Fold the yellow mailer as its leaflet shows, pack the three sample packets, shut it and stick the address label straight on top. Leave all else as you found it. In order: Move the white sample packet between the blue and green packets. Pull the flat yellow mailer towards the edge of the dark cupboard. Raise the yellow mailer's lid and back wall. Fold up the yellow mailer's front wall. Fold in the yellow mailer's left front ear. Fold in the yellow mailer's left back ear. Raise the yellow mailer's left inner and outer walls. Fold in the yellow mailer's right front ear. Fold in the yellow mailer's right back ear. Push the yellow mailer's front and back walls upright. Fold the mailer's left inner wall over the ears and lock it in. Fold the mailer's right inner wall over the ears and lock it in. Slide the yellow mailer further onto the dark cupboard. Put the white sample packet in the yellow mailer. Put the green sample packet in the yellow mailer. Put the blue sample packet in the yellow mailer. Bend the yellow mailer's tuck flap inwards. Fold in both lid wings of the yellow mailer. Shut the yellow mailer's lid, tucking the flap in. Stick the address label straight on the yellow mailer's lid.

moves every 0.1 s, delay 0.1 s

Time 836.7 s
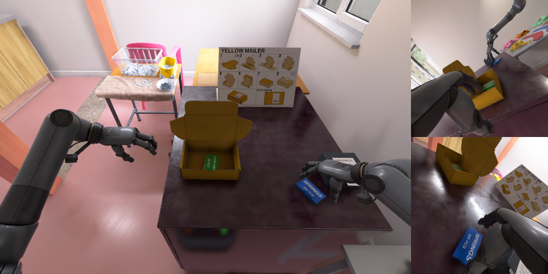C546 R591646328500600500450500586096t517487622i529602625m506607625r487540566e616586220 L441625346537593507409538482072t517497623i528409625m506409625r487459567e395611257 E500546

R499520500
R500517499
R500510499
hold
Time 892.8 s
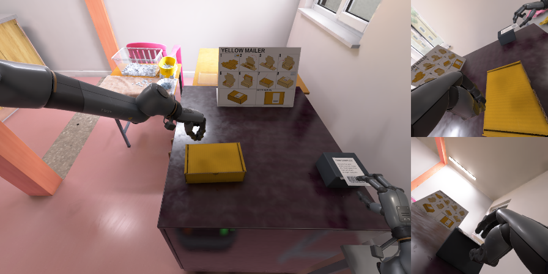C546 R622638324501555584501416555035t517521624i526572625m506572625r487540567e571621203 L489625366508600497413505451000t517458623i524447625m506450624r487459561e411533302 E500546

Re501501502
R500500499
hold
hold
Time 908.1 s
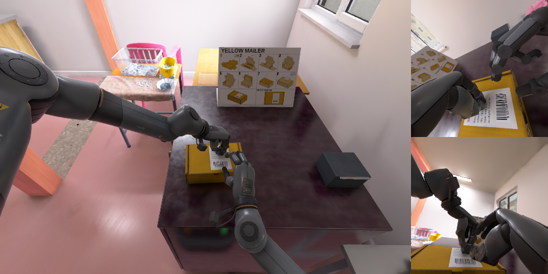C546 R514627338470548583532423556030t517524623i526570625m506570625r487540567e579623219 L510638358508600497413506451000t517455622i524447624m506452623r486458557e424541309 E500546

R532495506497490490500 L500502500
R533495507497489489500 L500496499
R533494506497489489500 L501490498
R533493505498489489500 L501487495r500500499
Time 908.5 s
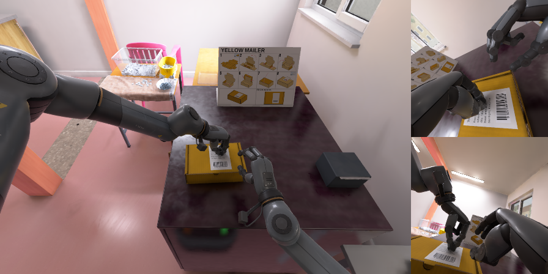C546 R527625339466556576511422562030t517524623i526570625m506570625r487540567e595613218 L510637357508600497413505451000t517455622i524447624m506452623r486458557e424539308 E500546

R533493505498489489500 L501491483
R532494505497490489500 L502496474
R524496504498492492500 L501500480
R516498503499495495500 L500502490
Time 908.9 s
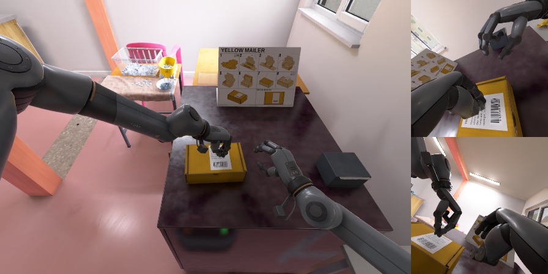C546 R541623341464564568488425565030t517524623i526570625m506570625r487540567e613594224 L511633351508600497413506451000t517455622i524447624m506452623r486458556e423534307 E500546

R512499503498496496500 L500502495t503482492i499512495m500507496r500499499
R504498502498495496500e513462522 L500502495t501490495i499507497m500503498r500499498
R504499501499494496500e513443537 L500502494t500498499i500503499m500499500r500499498
R511499502499497497500e508435541 L500504495t500502500i500501500m500498501r500500501
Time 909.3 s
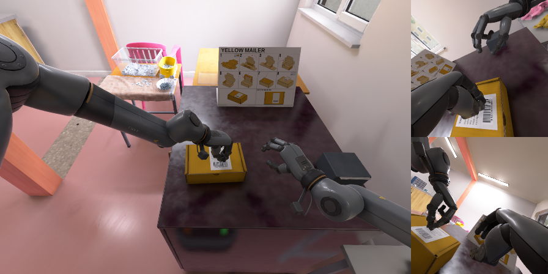C546 R547622342464569563477428565030t517524623i526570625m506570625r487540567e621577232 L511634347508600497413505451000t517455622i524447624m506451623r486457555e422534307 E500546

R514498503500500498500e502453527 L500506498i500501500r500501503
R508499501500501499500e500480510 L500507500i500501500r500501504
L500506500r500501504
L500503499r500501503
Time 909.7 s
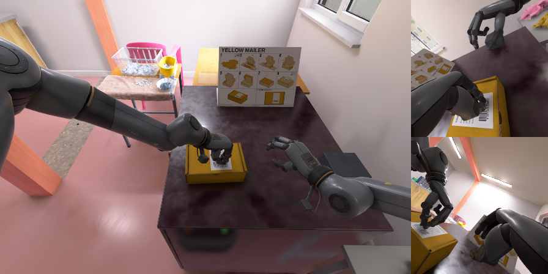C546 R551621343465570562474429565030t517524623i526570625m506570625r487540567e623557243 L511636346508600497413505451000t517458622i524446625m506450624r486458557e422535307 E500546

Lr500501502
hold
hold
hold
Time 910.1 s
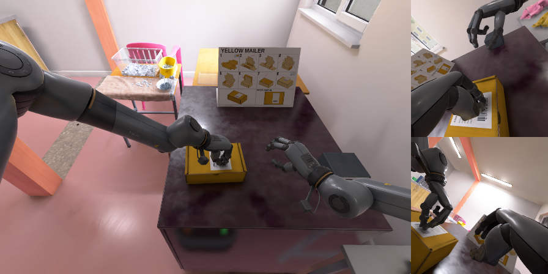C546 R551622343465570562474429565030t517524623i526570625m506570625r487540567e623557243 L511637346508600497413505451000t517458622i524446625m506450624r487459560e422536307 E500546

Li500502499
R499499499
R499499498 Lr500500501
hold
hold
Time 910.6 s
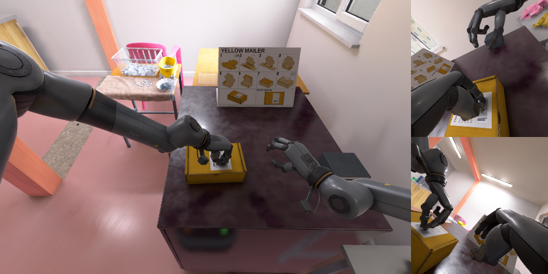C546 R551622342465570562474429565030t517524623i526570625m506570625r487540567e623557243 L511637346508600497413505451000t517458622i524447625m506450624r487459561e422536307 E500546

L500504499
L500508499
Lt500499500
L499505499499501500500t500494498i500504499m500501500
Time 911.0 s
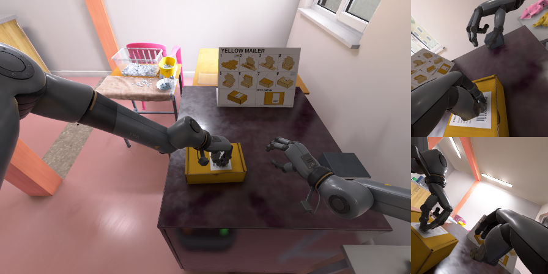C546 R551622342465570562474429565030t517524623i526570625m506570625r487540567e623557244 L511638346508600497413506451000t517458622i524447625m506451623r487459561e422538308 E500546

Lt502485495i499509497m500505498
Lt503477489i499513494m500509495r500500498
L499503499t503478490
L498493499t502489495i500504497m500501498r500500499
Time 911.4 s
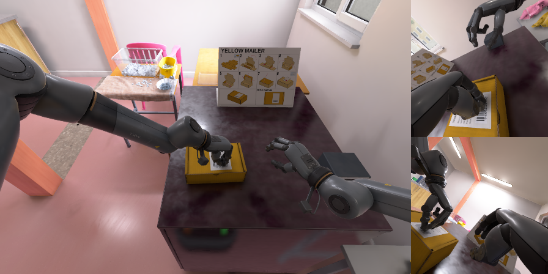C546 R551622342465570562474429565030t517524623i526570625m506570625r487540567e623557243 L511638346508600497413506451000t517455622i524447625m506452623r487459560e421538308 E500546

L498482499t501510501i501490500m500486501r500501504
L494475501t500525502i502481501m500474502r500501506
L487476500t499526502i501486500m500479502r500500506
L474482500i501487500m500487501r500500503
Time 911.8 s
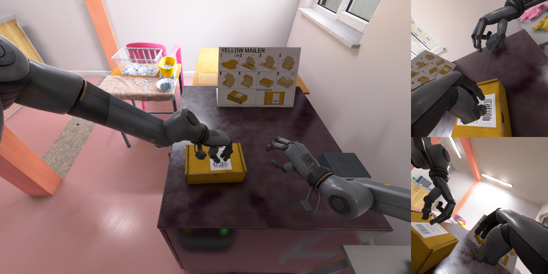C546 R550622342465570562474429565030t517524623i526570625m506570625r487540567e623557243 L509630346508600496413505451020t517470623i525434625m506433624r487460564e420532306 E500546

L461488500t500507500
L454491500
L453490501
L453490501
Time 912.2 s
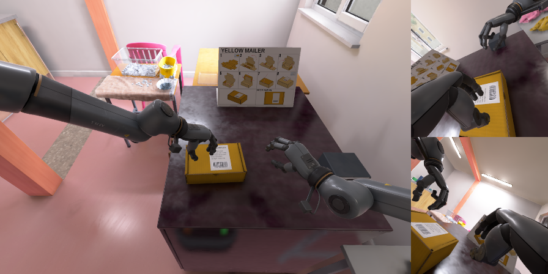C546 R551622342465570562474429565030t517524623i526570625m506570625r487540567e623557243 L492625346508600497413506451040t517481623i526425625m506425625r487460566e408527299 E500546

L453490501e468498475
L453491500
L452491500
L453490501499500500500e473505473
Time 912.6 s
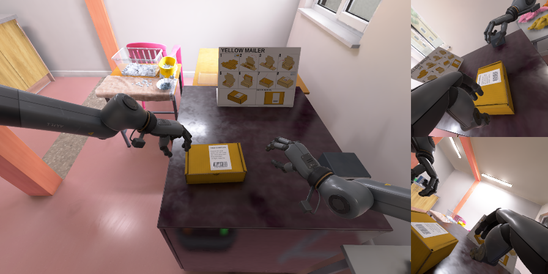C546 R551621342465570562474429565030t517524623i526570625m506570625r487540567e623557243 L471620347508600497413506451040t517481623i526425625m506425625r487460566e394526288 E500546

L456491501e474511474
L472495500e485508484
L491499500
hold
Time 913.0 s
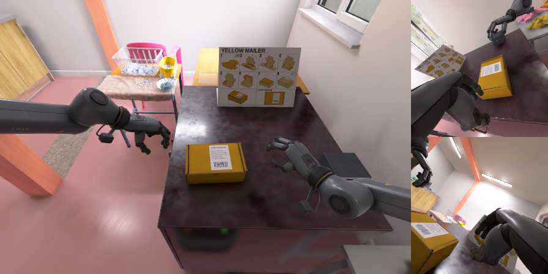C546 R551621342465570562473429565030t517524623i526570625m506570625r487540567e623557243 L456617347508600496413506451040t517481623i526425625m506425625r487460566e385529278 E500546

hold
hold
hold
hold
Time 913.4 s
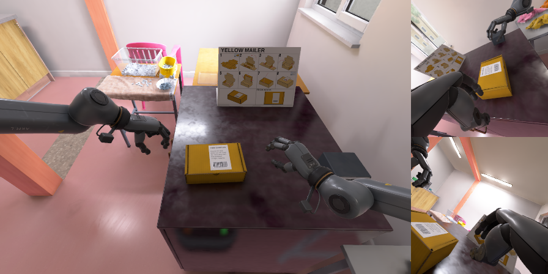C546 R550621342465570562474429565030t517524623i526570625m506570625r487540567e623557243 L455617347508600496413505451040t517481623i526425625m506425625r487460566e384529278 E500546

hold
hold
hold
hold
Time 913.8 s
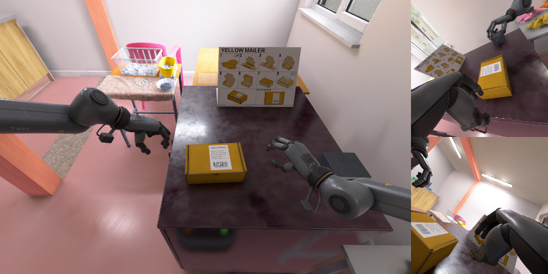C546 R551621342465570562474429565030t517524623i526570625m506570625r487540567e623557243 L456617347508600496413505451040t517481623i526425625m506425625r487460566e384529278 E500546

hold
hold
hold
hold
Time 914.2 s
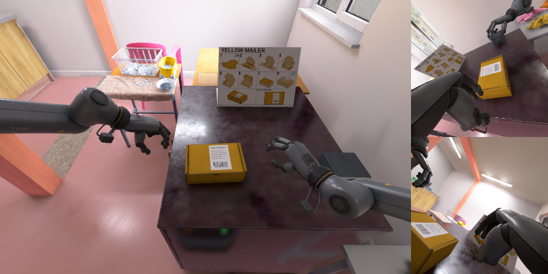C546 R551621342465570562474429565030t517524623i526570625m506570625r487540567e623557243 L456617347508600496413505451040t517481623i526425625m506425625r487460566e384529278 E500546

hold
hold
hold
hold
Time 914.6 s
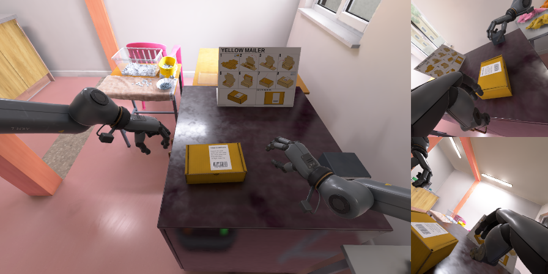C546 R551621342465570562474429565030t517524623i526570625m506570625r487540567e623557243 L456617347508600496413505451040t517481623i526425625m506425625r487460566e384529278 E500546

done
